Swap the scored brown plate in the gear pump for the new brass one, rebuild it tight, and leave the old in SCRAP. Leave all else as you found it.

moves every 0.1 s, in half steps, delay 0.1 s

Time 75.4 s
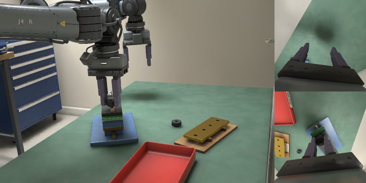C517 R476569449500600500400500507027e406503399 L496562535500600500599500511072e410506527

R500500500500398500500
R500498500500396500500
R500498500500396500500
R500498500500398500500e505502508
R500498500500398500500e498500504
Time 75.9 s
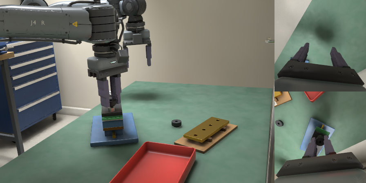C517 R476569449500600500447500415027e411505403 L496562535500600500599500511072e410506527

R500496500500396500500e496500506
R500496500500396500500e496500508
R500496500500396500500e496500508
R500496500500396500500e496500508
R500494500500404500500e496500508
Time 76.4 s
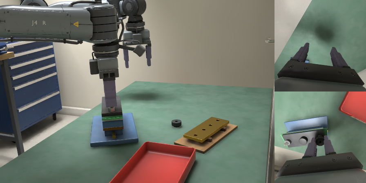C517 R476569449500600500543500409027e411505404 L496562535500600500599500511072e410506527

R500494500500440500500
hold
R500502500
R500502500500500500500
hold
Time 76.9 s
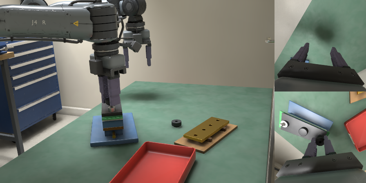C517 R476568449500600500565500424027e410505405 L496562535500600500599500511072e410506527

R500496500 L498500496
R500476494500508500500e468494534 L492500473
R497462482500522500500e445488551 L485502449
R491478449500554500500e445486515 L478504429
R489502421500582500500e452486471 L475504414
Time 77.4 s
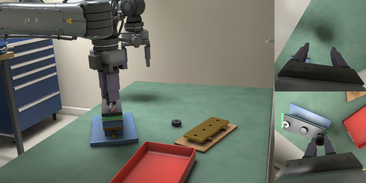C517 R476563446500600501554501416027e401503411 L493563528500600501599500511072e406506528

R488514407498596500500 L474504406
R488518409498600500500 L473504410
R487518411500598500500 L475504412
R487520411500598498500 L475504410
R489528419500600500500 L474504408
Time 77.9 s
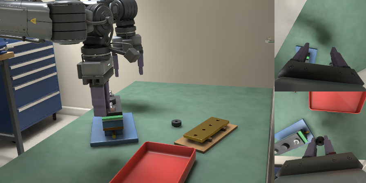C517 R472568418500600501456501410027e389498406 L486564500500600501599500511072e404506532

R492540429498598500500 L473504410498502500500
R495560450498598500500 L475504412
R496574466498594500500e497498482 L475504410
R497578484500578500500e506502494 L475502410
R498574498500556498500e514506493 L475502416
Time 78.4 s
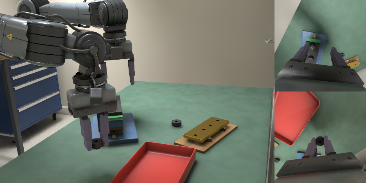C517 R470585406499600501403500477027e387497404 L478565475500600500600500510072e410506532

R500558498498530498500e515508491 L480502429
R500538500500510500500e512506495 L485502447
R502518502e508502496 L492502471
Re502500498 L498500492
hold
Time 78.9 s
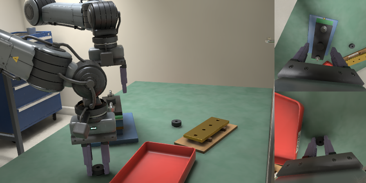C517 R471594405500600500400500491027e390498403 L475565463500600500600500510072e415506529

hold
R498500502500500500527
hold
hold
hold
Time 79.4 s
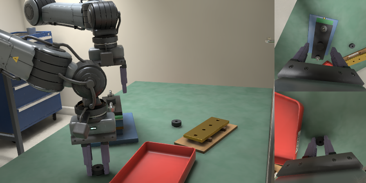C517 R470594406500600500400500491047e390498403 L475565464500600500600500510072e414506529

hold
hold
R500498500 L500506500
R500480500 L500532500
R500460500 L502562500
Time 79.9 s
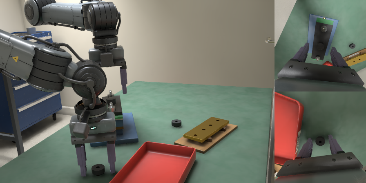C517 R470591406500600500400500491054e389498403 L475570463500600500600500510072e416506529

R502444500 L500580502
R502438500 L500584500
R500446500 L500568500500500500500
R500462500 L500544500
R500480500 L500520500
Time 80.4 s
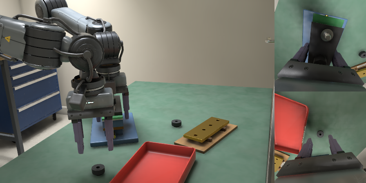C517 R471578406500600500400500491054e385496409 L475588464500600501600500510072e424506531

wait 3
L500500500500500500460
L500500500500500500460
L500500500500500500460
hold
hold
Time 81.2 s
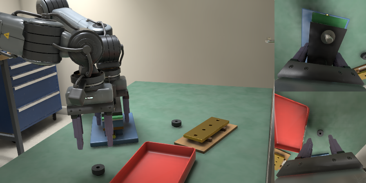C517 R470577406500600500400500491054e385496409 L475588464500600500600500510060e424506531

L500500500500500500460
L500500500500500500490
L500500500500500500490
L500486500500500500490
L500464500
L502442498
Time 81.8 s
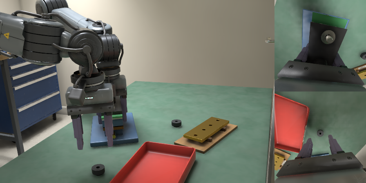C517 R470577406500600500400500491054e385496409 L475583464500600500600500510060e422506532

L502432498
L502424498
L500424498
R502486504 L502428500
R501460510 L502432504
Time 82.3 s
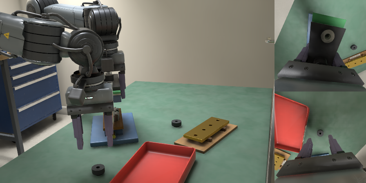C517 R470576406500600500400500491054e385496410 L475565464501600500600500510061e415506528

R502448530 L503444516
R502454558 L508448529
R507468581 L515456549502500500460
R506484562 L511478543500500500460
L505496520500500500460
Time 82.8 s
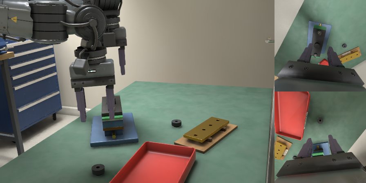C517 R472566420500600500400500491054e385496403 L478553472500600500600500510050e407506525

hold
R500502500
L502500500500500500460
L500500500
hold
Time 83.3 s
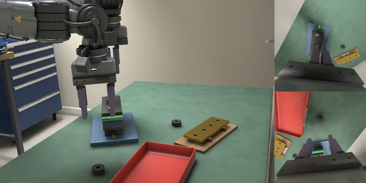C517 R472566421500600500400500491054e385496403 L478553473500600500600500510000e407506526

R500500496 L500502498500500500540
R501500480 L497514490500500500540
R500500464 L493530480500500500540
R499500458 L490542469500500500540
R498500462 L490548465500500500540
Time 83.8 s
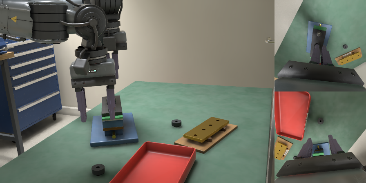C517 R472566414500600501400500491054e383495409 L476559469500600500600500510025e410506527

R499500476 L492540469500500500540
L493528478500500500533
L495514488
hold
L500500500
